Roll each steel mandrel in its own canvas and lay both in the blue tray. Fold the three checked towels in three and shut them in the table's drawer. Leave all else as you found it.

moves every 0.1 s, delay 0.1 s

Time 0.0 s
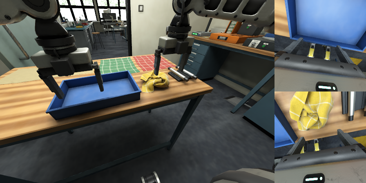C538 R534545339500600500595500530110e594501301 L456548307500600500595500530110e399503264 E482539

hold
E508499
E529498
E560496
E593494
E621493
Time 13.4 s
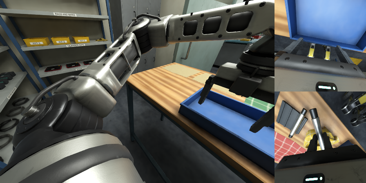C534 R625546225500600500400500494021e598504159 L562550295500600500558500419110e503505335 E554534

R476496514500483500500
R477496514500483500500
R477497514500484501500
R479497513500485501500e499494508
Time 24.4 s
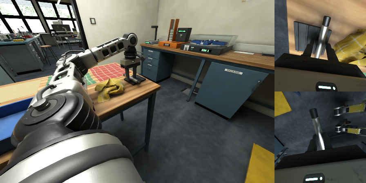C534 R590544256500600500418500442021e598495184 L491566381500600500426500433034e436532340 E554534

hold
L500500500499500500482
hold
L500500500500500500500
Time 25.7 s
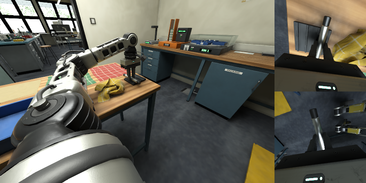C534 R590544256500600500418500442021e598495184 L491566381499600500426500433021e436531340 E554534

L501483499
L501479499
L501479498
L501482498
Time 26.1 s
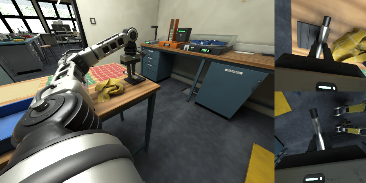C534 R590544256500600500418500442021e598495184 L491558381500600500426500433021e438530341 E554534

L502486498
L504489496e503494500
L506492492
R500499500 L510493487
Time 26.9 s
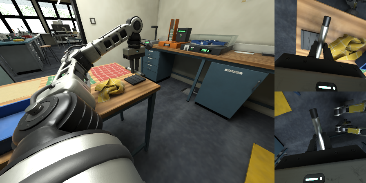C534 R590544256500600500418500442021e598495184 L498551373500600500425500434021e441528342 E554534

L527493467500502500500e511491503
L529493464
L531494462499502500500
L533495461
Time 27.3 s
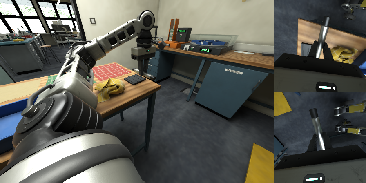C534 R590544256500600500418500442021e598494184 L509548359500600501424500435021e446524344 E554534

L534495459500502499500
L535494458500502499500e529487504
L534495458500502500500e533484502
L535495459e537483500
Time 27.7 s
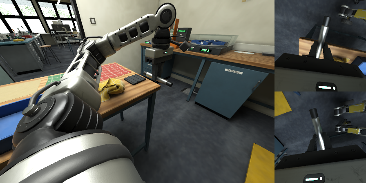C534 R590544256500600500418500442021e598494184 L524547342500600500422500437021e458519346 E554534

L534495459500502500500e538487499
L533495460e538488497
L531496462499502499500e537487494
L530496465e535487492
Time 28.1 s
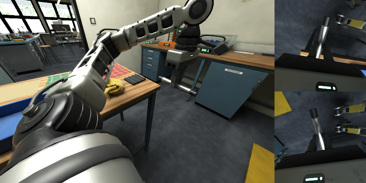C534 R590544256500600500418500442021e598494184 L540545322500600500420500440021e478512345 E554534

L528496467500502500500e534488490
L525497470e532490489
L522497473e527492489
L518497478500501499500
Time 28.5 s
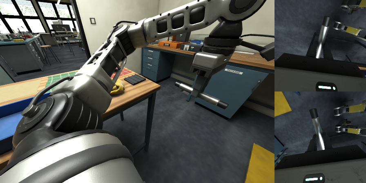C534 R590544256500600500418500442021e598495185 L552544308499600500419500441021e492508340 E554534

L514498483
L510498488
L506498492
L503498496
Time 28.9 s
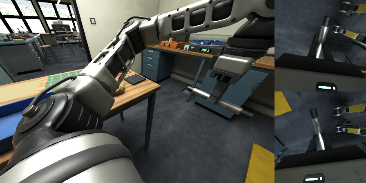C534 R590544256500600500418500442021e598494185 L557544302500600500419500442021e497506338 E554534

hold
hold
hold
B502500500
B507500501
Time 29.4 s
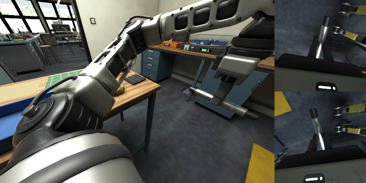C534 R590544256500600500418500442021e598494185 L558544301500600500419500442021e499506337 E554534

B515500502
B524500504
B532500505
B539500506
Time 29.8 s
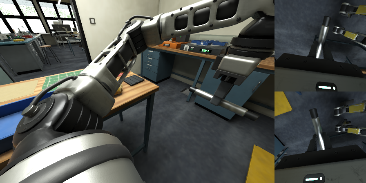C533 R590544256500600500418500442021e598494185 L558544301500600500419500442021e499506337 E554534

B545500507
B552501508
B557501508
B562501509
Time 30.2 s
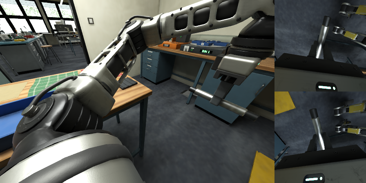C533 R590544256500600500418500442021e598494185 L558544301500600500419500442021e499506337 E554534

B565500510
B568500510
B570501511
B571501511
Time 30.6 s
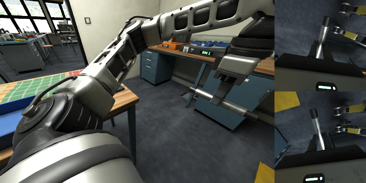C534 R590544256500600500418500442021e598494184 L558544301500600500419500442021e498506337 E554534

B571501511
B570500510
B569500510
B566501510
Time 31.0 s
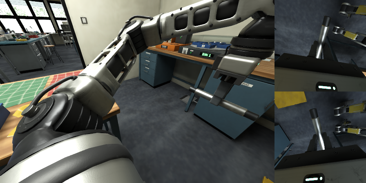C534 R590544256500600500418500442021e598494184 L558544301500600500419500442021e498506337 E554534

B562501510
B557501509
B552500508
B546500507
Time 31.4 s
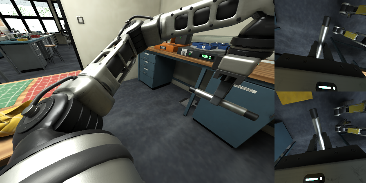C534 R590544256500600500418500442021e598494184 L558544301500600500419500442021e498506337 E554534

B540500506
B533500505
B525500504
R499498499501500500500 B517500502
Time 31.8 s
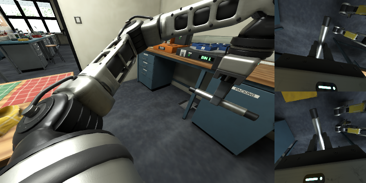C534 R590544256500600500418500442021e598494184 L558544301500600500419500442021e498506337 E554534

B509500501
B504500501
B504500505
B510500510
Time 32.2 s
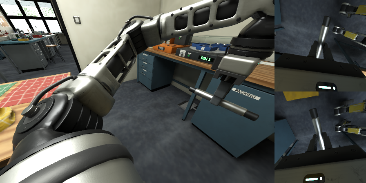C534 R590544256500600500418500442021e598495184 L558544301500600500419500442021e498506337 E554534

B516500515
B522501520
R500499501 B527501526
B532501531
